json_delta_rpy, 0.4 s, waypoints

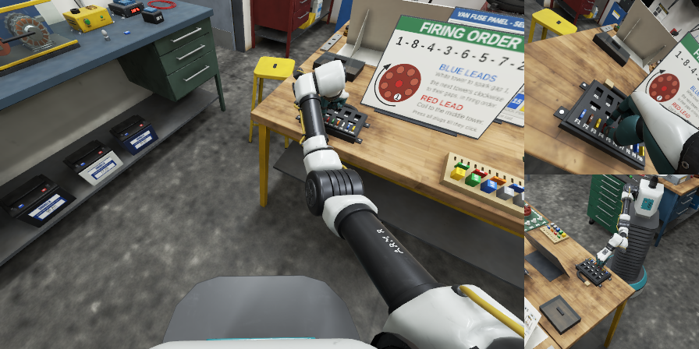R 718 -240 61, 5 -3 -100, 83 -55 6, 0, tips 15 38 125, 17 55 125, 6 44 75, -10 40 66, -21 39 59. Base. Camera 102 -3 531, 59 -1 -81, -1 -100 0

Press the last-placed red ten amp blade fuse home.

{"arm": {"position": {"x": -2.5, "y": 0.7, "z": -17.6}, "rotation": {"roll": 0.1, "pitch": 0.4, "yaw": 0.0}, "thumb": {"thumb_x": -0.1, "thumb_y": -0.1, "thumb_z": -0.6}, "index": {"index_x": -1.0, "index_y": 1.0, "index_z": 1.0}, "middle": {"middle_x": 0.2, "middle_y": 0.1, "middle_z": -0.5}, "ring": {"ring_x": 0.0, "ring_y": 0.2, "ring_z": 0.3}, "little": {"little_x": 0.3, "little_y": -0.1, "little_z": -0.1}}}
